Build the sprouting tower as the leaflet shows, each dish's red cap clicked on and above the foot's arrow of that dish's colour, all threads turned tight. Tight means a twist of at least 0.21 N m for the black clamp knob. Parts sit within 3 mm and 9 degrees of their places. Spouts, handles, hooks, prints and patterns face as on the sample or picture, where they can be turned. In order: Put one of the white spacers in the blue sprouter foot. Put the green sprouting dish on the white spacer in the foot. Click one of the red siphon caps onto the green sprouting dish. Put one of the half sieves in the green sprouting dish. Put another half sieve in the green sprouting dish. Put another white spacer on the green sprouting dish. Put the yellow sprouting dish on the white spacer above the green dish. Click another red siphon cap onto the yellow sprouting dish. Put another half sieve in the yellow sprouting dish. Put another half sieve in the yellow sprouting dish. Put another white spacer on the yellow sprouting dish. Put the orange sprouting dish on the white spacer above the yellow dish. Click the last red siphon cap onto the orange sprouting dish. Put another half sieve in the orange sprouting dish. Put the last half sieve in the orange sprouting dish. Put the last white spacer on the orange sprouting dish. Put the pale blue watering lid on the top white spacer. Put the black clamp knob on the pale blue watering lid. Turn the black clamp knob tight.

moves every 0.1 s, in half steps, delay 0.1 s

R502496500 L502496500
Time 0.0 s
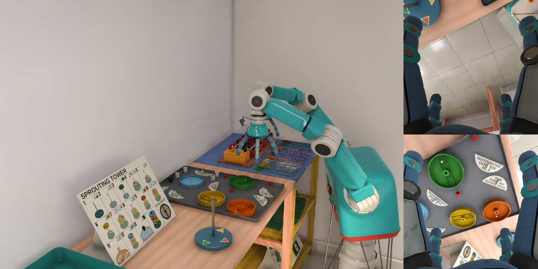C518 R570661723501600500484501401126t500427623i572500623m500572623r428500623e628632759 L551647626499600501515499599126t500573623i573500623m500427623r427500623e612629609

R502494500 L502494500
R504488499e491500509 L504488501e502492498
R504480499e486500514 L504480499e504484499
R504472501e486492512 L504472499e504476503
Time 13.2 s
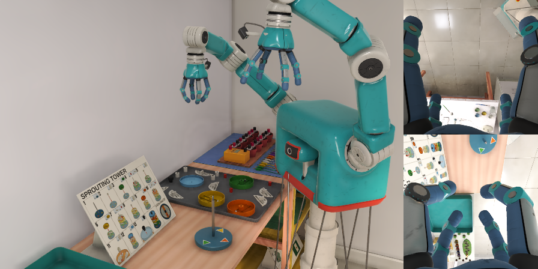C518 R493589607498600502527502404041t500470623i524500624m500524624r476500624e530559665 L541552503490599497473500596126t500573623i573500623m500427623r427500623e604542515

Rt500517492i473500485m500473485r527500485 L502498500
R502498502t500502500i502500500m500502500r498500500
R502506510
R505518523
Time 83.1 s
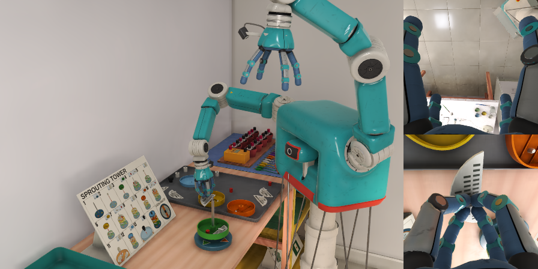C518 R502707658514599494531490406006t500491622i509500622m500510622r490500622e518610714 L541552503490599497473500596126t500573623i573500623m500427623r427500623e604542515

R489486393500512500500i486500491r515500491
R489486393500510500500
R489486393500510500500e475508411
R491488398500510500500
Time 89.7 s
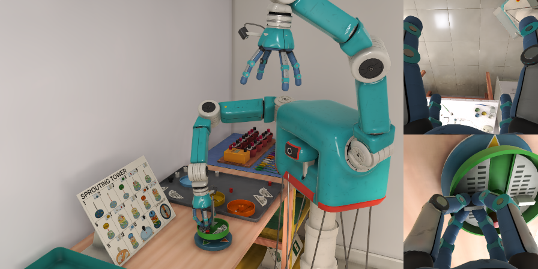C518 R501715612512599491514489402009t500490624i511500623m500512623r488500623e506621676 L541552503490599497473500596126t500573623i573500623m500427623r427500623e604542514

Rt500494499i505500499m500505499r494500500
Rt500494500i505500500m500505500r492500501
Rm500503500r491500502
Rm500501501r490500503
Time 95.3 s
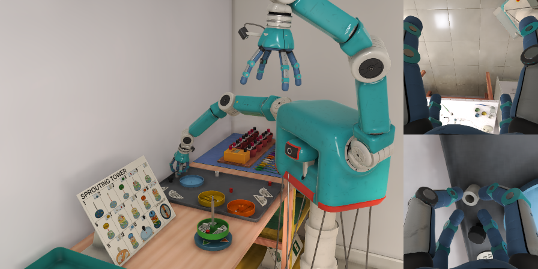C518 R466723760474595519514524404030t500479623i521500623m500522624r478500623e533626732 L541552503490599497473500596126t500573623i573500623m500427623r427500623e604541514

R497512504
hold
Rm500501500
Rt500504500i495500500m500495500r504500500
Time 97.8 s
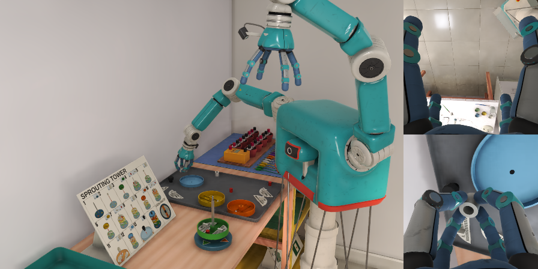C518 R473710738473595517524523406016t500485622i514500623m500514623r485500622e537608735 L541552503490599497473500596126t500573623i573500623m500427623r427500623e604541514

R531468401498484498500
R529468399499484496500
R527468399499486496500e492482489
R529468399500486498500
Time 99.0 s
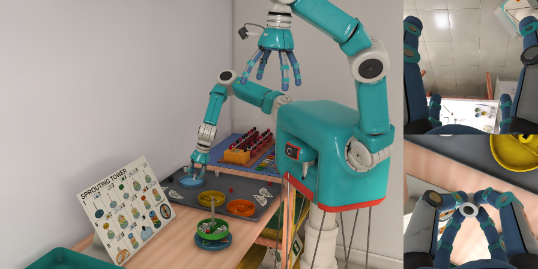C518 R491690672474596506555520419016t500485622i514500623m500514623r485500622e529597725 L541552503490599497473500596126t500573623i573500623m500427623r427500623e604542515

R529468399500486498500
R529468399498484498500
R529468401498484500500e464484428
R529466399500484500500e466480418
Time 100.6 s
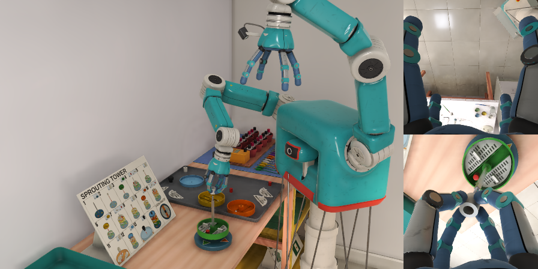C518 R509676607475597497579519442016t500485622i514500623m500514623r485500622e510592673 L541552503490599497473500596126t500573623i573500623m500427623r427500623e604542515

hold
R500506500e501498494
R498514500502500500500
R500516500
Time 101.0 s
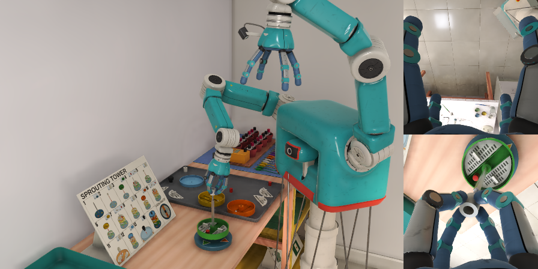C518 R509677607475597497579519442016t500485622i514500623m500514623r485500622e510592672 L541552503490599497473500596126t500573623i573500623m500427623r427500623e604542515

R502518500
R500518500
R500518502
R502518502
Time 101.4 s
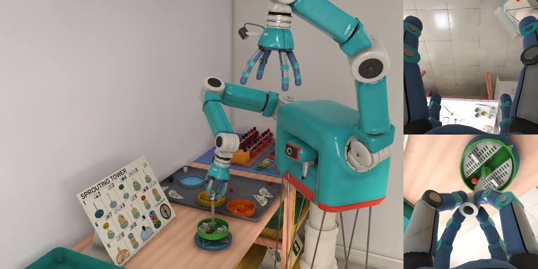C518 R508682607475597498579519442016t500485622i514500623m500514623r485500622e509595671 L541552503490599497473500596126t500573623i573500623m500427623r427500623e604542515

R502516500
R502514500
R502514500
hold
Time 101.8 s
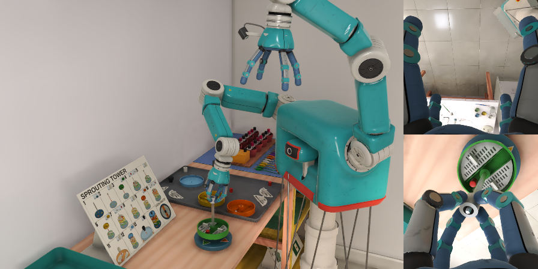C518 R508686607475597498579519442016t500485622i514500623m500514623r485500622e509597670 L541552503490599497473500596126t500573623i573500623m500427623r427500623e604542515

hold
hold
hold
R502502500499500504500t500509495i486499492m500486492r512499494
R502506502499500510500t500507497i488499494m500488494r509499496
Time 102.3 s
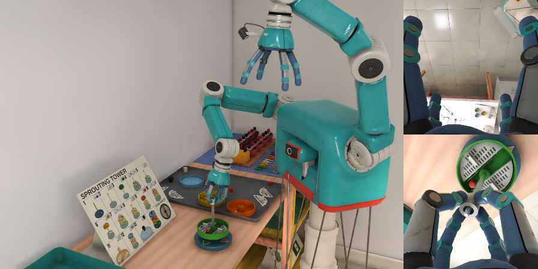C518 R508686607475597498579519442016t500485622i514500623m500514623r485500622e508598670 L541552503490599497473500596126t500573623i573500623m500427623r427500623e604542515

R502512502495500519500t500506497i490499495m500490495r507499497
R502518502494500529500t500505498i492499496m500492496r506499498
R504522503493498533500t500504498i493499496r505499498
R502524500493498533500i493499497m500493497r505499498
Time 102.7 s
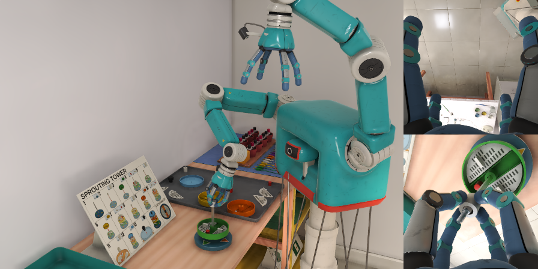C518 R509690607459591494575530442017t500485623i515500623m500515623r484500623e508600667 L541552503490599497473500596126t500573623i573500623m500427623r427500623e604542515

R502528500493500531500t500504498i494499497r505499498
R500532502494500525500t500504498i495499498m500494498r505499498
R498546502496500516500i495499498m500495498
R498558502i496499499r505499497
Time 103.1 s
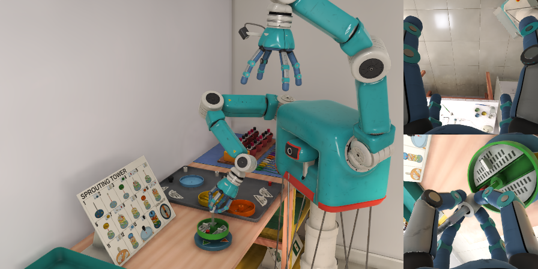C518 R509696607442581490569541440019t500484623i515500622m500515623r483500624e508607661 L541552503490599497473500596126t500573623i573500623m500427623r427500623e604542515

R498560502i496499499r505499497e503548482
R498556500i496499499r506499497
R500542500i496499499m499496499r506499498
R500526502i496499499m499496499r505499498
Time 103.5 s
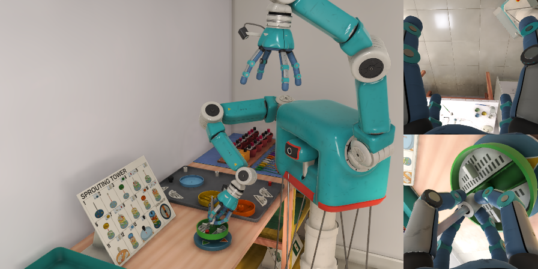C518 R509709607441580490568542440019t500483623i515500622m500515622r483500623e508618658 L541552503490599497473500596126t500573623i573500623m500427623r427500623e604541514

R500512502i496499499m499496499r506499498
hold
Ri497499499m499497499r506499497
Ri497499499m499497500r506499497
Rt500503499i498499500m499498500r505499498
R502502500t500501500i499500500m500499500r502500500
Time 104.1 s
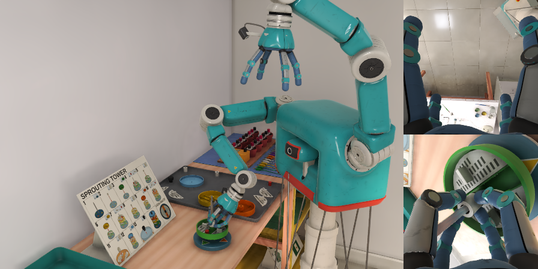C518 R509711607441580489568542440019t500483623i515500622m500515622r483500623e508621658 L541552503490599497473500596126t500573623i573500623m500427623r427500623e604541514

Rt500499500i501500500m500501500r499500500
R504500501502498500500t500498500i502500500m500502500r498500500
R508498501t500497499i504500500m500504500r497500499
R516484504t500496500i506500501m500506501r496500500
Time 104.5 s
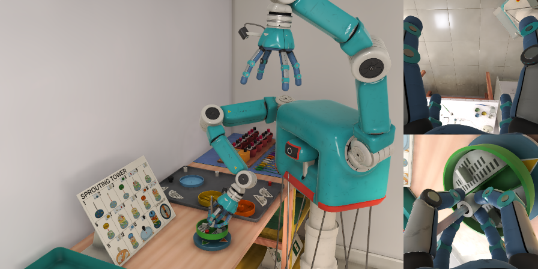C518 R509711607441580490568542440021t500481624i515500622m500515622r481500624e508621657 L541552503490599497473500596126t500573623i573500623m500427623r427500623e604541514

R525470506t500502500i501500501m500500501r501500500
R532456515498502500500t500506498i495500499m500496499r508500497
R534454527497506495500t500512495i487500494m500487495r517500493
R525472550496512489500t500501500i500500501m500500501r502500500
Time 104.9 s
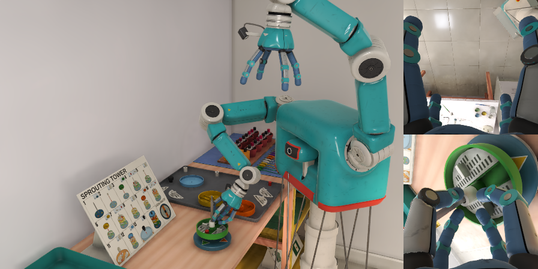C518 R514706608441580489568542440023t500481623i517500623m500518623r480500624e508618658 L541552503490599497473500596126t500573623i573500623m500427623r427500623e604541514

R513494575492516485500i504500502
R504510594491520480500m500506503
R501514603489524476500r497500501e501494617
R500516607489526476500e512488625
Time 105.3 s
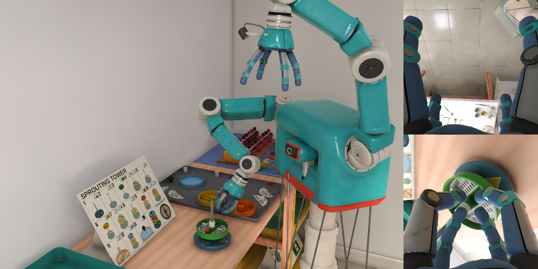C518 R517704623449586491565531431020t500483623i516500623m500516623r484500623e506615673 L541552503490599497473500596126t500573623i573500623m500427623r427500623e604541514

R501516605491526476500e522486623
R501514605493526477500e533480620
R500514607493528477500e544476616
R500516607495528477500
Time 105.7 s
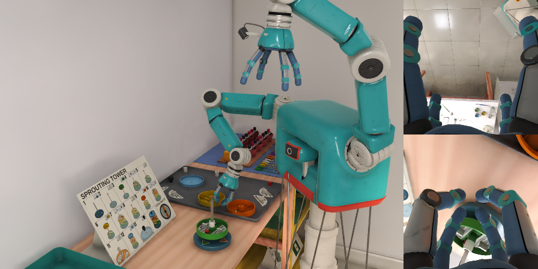C518 R517708646464593494554515417022t500482623i517500623m500517623r483500623e511612700 L541552503490599497473500596126t500573623i573500623m500427623r427500623e604542515

R501516605495528477500e561484604
R501514605497528477500e569488597
R500514607497528477500e574490588
R499516605499528480500e570494573
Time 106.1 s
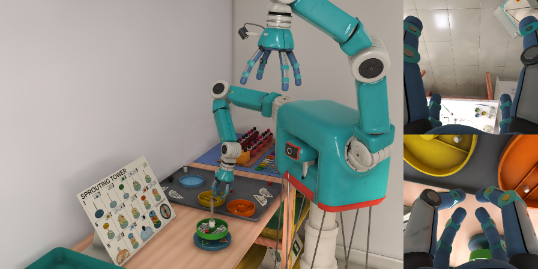C518 R518712670479598497537504407022t500482623i517500623m500517623r483500623e525608723 L541552503490599497473500596126t500573623i573500623m500427623r427500623e604541514

R499514603501528480500e563496556
R501512591501526480500e547494537
R499510575500522484500e536498528
R498506554501514490500
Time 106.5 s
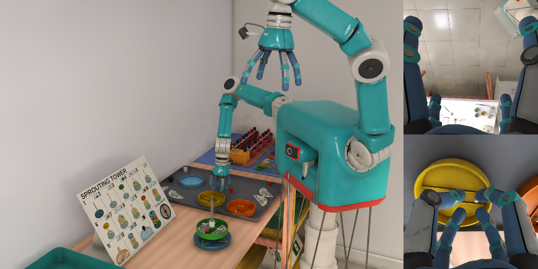C518 R518715692494600499517500401022t500482623i517500623m500517623r483500623e539606736 L541552503490599497473500596126t500573623i573500623m500427623r427500623e604542515

R501504533501508494500
R502500514501504496500
hold
hold
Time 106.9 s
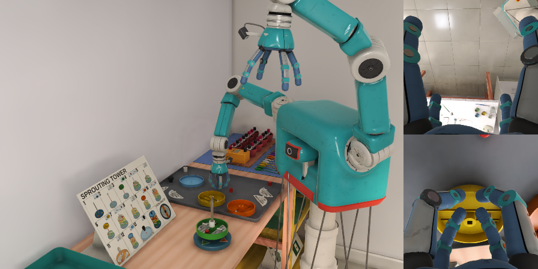C518 R518717700500600499509499400022t500482623i517500623m500517623r483500623e542606738 L541552503490599497473500596126t500573623i573500623m500427623r427500623e604542515

hold
R500510500
R500522500502502500500
R500530502
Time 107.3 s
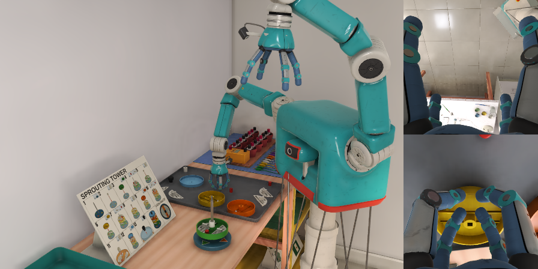C518 R518719700500600500509500400022t500482623i517500623m500517623r483500623e541606738 L541552503490599497473500596126t500573623i573500623m500427623r427500623e604542515

R500532500500502502500
R502528500
R502520500
R500510500
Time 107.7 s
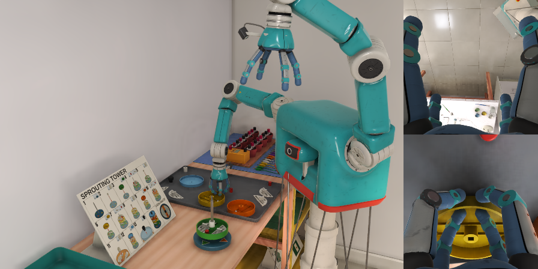C518 R518725700500600500508500400022t500482623i517500623m500517623r483500623e538611736 L541552503490599497473500596126t500573623i573500623m500427623r427500623e604542515

hold
hold
Rt500505500i496500500m500495500r504500500
Ri495500500r505500500
Rt500506500i495500500m500494500r505500500
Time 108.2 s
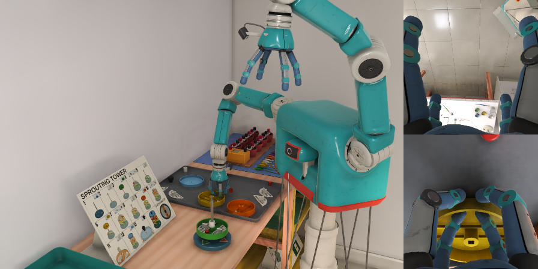C518 R518726700500600500508500400021t500483623i517500623m500517624r483500623e537612736 L541552503490599497473500596126t500573623i573500623m500427623r427500623e604542515

Rt500506500i494500500m500494500r506500500
Rt500506500i494500500m500494500r506500500
Rt500506500i494500500m500494500r506500500
Rt500501499i494500499m500497499r501500499
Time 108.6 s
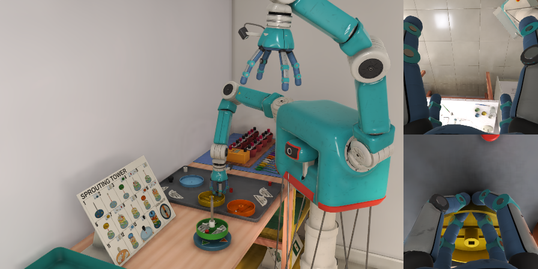C518 R518726700500600500508500400007t500490624i511500624m500510624r489500624e537612736 L541552503490599497473500596126t500573623i573500623m500427623r427500623e604542515

Rt500517488i476500483m500476482r524500483
Rt500530473i460500458m500460457r540500458
Rt500537459i457500435m500457436r543500438
Rt500535461i458500437m500458438r542500440
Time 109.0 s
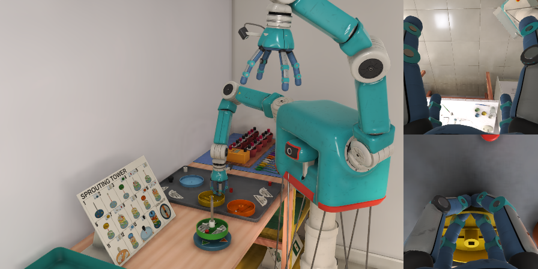C518 R518726700500600500508500400000t500493622i507500623m500507622r492500622e537612736 L541552503490599497473500596126t500573623i573500623m500427623r427500623e604542515

Ri458500438m500458439
Rt500534463r542500441
hold
hold
R502484502
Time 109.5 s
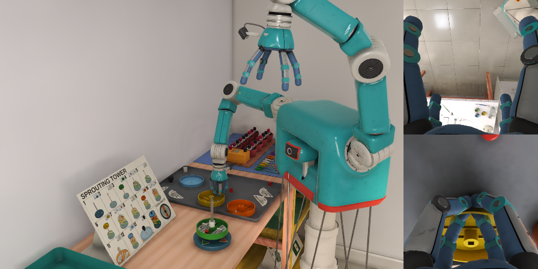C518 R518726700499600499508499400000t500494622i507500623m500507622r493500622e537612736 L541552503490599497473500596126t500573623i573500623m500427623r427500623e604542515

R500468500
R499446492502496498500
R497432481500490498500
R491434464500478500500
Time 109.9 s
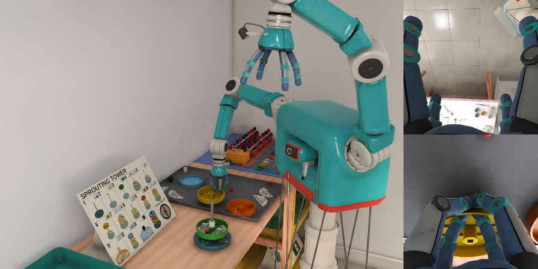C518 R517718699500600500510500400000t500494621i507500623m500507622r493500622e540608737 L541552503490599497473500596126t500573623i573500623m500427623r427500623e604542515

R488442448500468500500
R485448439498464498500
R485452437498464498500e472484474
R485452435498462498500t500534465i458500437
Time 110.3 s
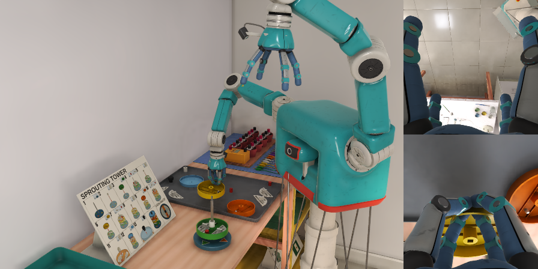C518 R514706688501600500533500406000t500494621i507500623m500507622r493500622e540603736 L541552503490599497473500596126t500573623i573500623m500427623r427500623e604542515

R485452437498462498500
R485450437498462498500
R485450435498462500500
R485452437498464500500
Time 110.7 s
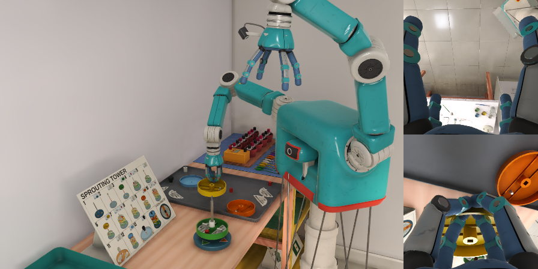C518 R511696674502600500558498419000t500494621i507500623m500507622r493500622e533600730 L541552503490599497473500596126t500573623i573500623m500427623r427500623e604542515

R485452437498464498500
R485452437496462497500
R485452437496462499500e474478460
R485452437496464499500
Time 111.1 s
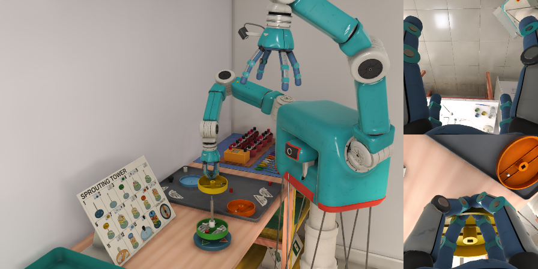C518 R507686660504600499579496439000t500494621i507500623m500507622r493500622e527596722 L541552503490599497473500596126t500573623i573500623m500427623r427500623e604542515

R485452437498464500500
R485456437498462500500t500533465i458500436m500458438r542500442
R483460435496462499500
R484468433496464499500
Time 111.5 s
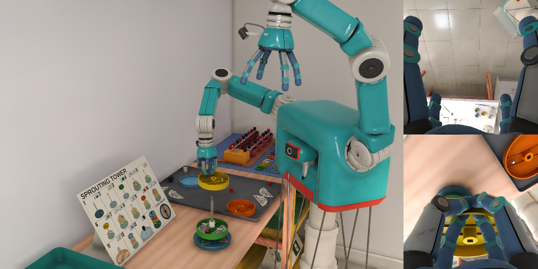C518 R504676646504600498593495464000t500494621i507500623m500507622r493500622e521592712 L541552503490599497473500596126t500573623i573500623m500427623r427500623e604541514

R484474431496462499500
R482480429496462499500e475498438
R483488427496464499500e475502434
R483494425496464499500e476510432
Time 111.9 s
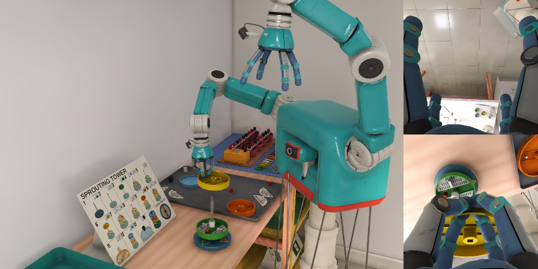C518 R499672631506600497599494491000t500494621i507500623m500507622r493500622e515592700 L541552503490599497473500596126t500573623i573500623m500427623r427500623e604542514

R484500431496466499500
R486506445496472501500
R491514462498480502500t500533466i458500435
R497520479
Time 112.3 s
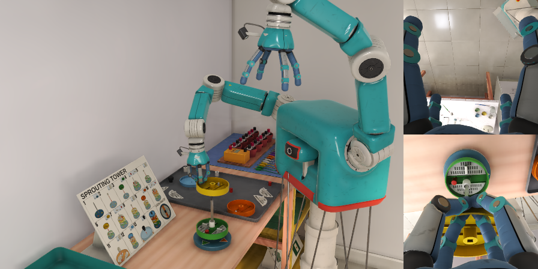C518 R496673617507600496599494515000t500494621i507500623m500507622r493500622e510595687 L541552503490599497473500596126t500573623i573500623m500427623r427500623e604541514

R499520494
R500512502498500500500
R502502502
hold
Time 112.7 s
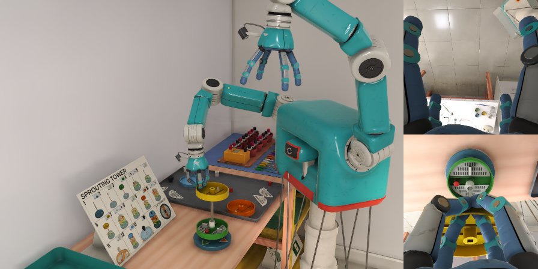C518 R495677615507600496598494517000t500494621i507500623m500507622r493500622e509598684 L541552503490599497473500596126t500573623i573500623m500427623r427500623e604541514

hold
R500500502502500498500
R500504502505500495500
R500510502505500495500
R500512500503500496500t500533467i459500434
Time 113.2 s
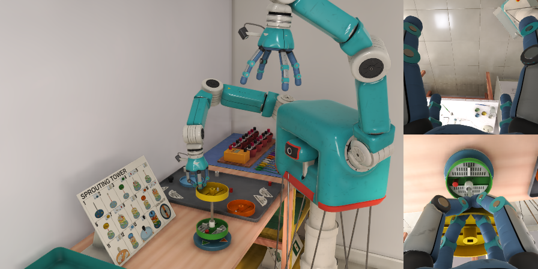C518 R495678616509600497598492517000t500494621i507500623m500507622r493500622e509599683 L541552503490599497473500596126t500573623i573500623m500427623r427500623e604541514

R500514500
R502514502
R502514502
R502514500
